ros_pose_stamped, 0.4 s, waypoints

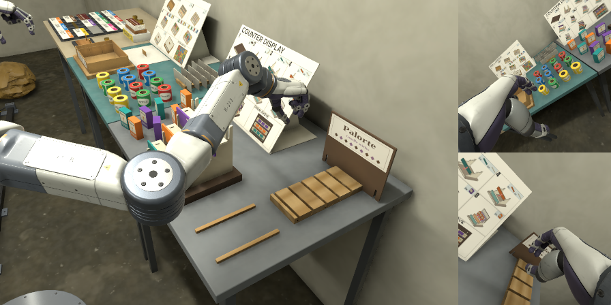R 681 -529 200, 25 -20 -95, 90 -32 31, 22, tips 15 28 125, 24 66 126, 6 65 126, -10 40 66, -22 39 59. L 482 395 273, 16 -7 -98, -91 37 -18, 76, tips 15 -1 125, 24 -92 125, 6 -92 125, -10 -40 66, -21 -39 59. Base. Camera -48 -876 664, 65 48 -59, 60 -80 0
right_pose: {position: {x: 0.6806, y: -0.5288, z: 0.2001}, orientation: {x: 0.811, y: 0.562, z: 0.048, w: 0.157}}
right_gripper: {position: 0.0221}
right_thumb: {thumb_x: 0.0150, thumb_y: 0.0284, thumb_z: 0.1245}
right_index: {index_x: 0.0238, index_y: 0.0655, index_z: 0.1255}
right_middle: {middle_x: 0.0061, middle_y: 0.0654, middle_z: 0.1256}
right_ring: {ring_x: -0.0097, ring_y: 0.0402, ring_z: 0.0657}
right_little: {little_x: -0.0215, little_y: 0.0393, little_z: 0.0592}
left_pose: {position: {x: 0.4821, y: 0.3952, z: 0.2730}, orientation: {x: -0.558, y: 0.825, z: -0.075, w: 0.049}}
left_gripper: {position: 0.0763}
left_thumb: {thumb_x: 0.0150, thumb_y: -0.0012, thumb_z: 0.1246}
left_index: {index_x: 0.0238, index_y: -0.0924, index_z: 0.1253}
left_middle: {middle_x: 0.0060, middle_y: -0.0925, middle_z: 0.1249}
left_ring: {ring_x: -0.0101, ring_y: -0.0403, ring_z: 0.0659}
left_little: {little_x: -0.0214, little_y: -0.0393, little_z: 0.0592}
base: {forward: 0.0000, left: 0.0000, turn_left: 0.000}

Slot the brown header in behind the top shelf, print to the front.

right_pose: {position: {x: 0.7658, y: -0.6752, z: 0.1928}, orientation: {x: 0.773, y: 0.559, z: 0.073, w: 0.290}}
right_thumb: {thumb_x: 0.0151, thumb_y: 0.0283, thumb_z: 0.1245}
right_index: {index_x: 0.0238, index_y: 0.0656, index_z: 0.1255}
right_ring: {ring_x: -0.0098, ring_y: 0.0400, ring_z: 0.0658}
right_little: {little_x: -0.0212, little_y: 0.0393, little_z: 0.0591}
left_pose: {position: {x: 0.4826, y: 0.3953, z: 0.2730}, orientation: {x: -0.558, y: 0.825, z: -0.075, w: 0.049}}
left_gripper: {position: 0.0759}
left_thumb: {thumb_x: 0.0151, thumb_y: -0.0014, thumb_z: 0.1238}
left_index: {index_x: 0.0238, index_y: -0.0926, index_z: 0.1253}
left_middle: {middle_x: 0.0060, middle_y: -0.0926, middle_z: 0.1249}
left_ring: {ring_x: -0.0101, ring_y: -0.0402, ring_z: 0.0657}
left_little: {little_x: -0.0212, little_y: -0.0391, little_z: 0.0589}
